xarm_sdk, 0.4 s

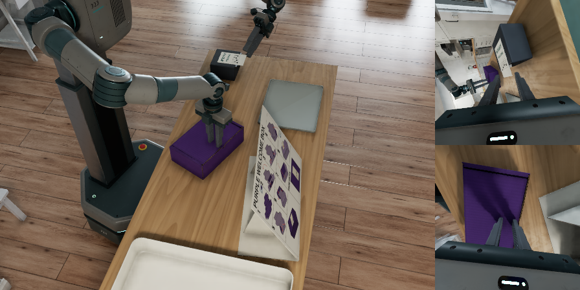R 634 -92 88, -1 0 -100, 99 -12 -1, 27. L 469 427 93, -4 -89 -45, 3 45 -89, 42. Base. Camera 1326 -1055 1345, -39 55 -73, 84 54 -4
right.set_servo_cartesian([633.9, -92.2, 88.4, -179.6, 0.1, 83.4])
right.set_gripper_position(180)
left.set_servo_cartesian([468.6, 427.5, 92.7, -117.0, 0.3, 177.4])
left.set_gripper_position(278)
base.move(0.0, 0.0, 0.0)

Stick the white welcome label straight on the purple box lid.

right.set_servo_cartesian([632.9, -92.6, 80.8, -179.8, 0.1, 83.3])
right.set_gripper_position(181)
left.set_servo_cartesian([468.9, 408.3, 83.5, -116.9, 0.4, 177.4])
base.move(-0.1, 0.1, 0.0)
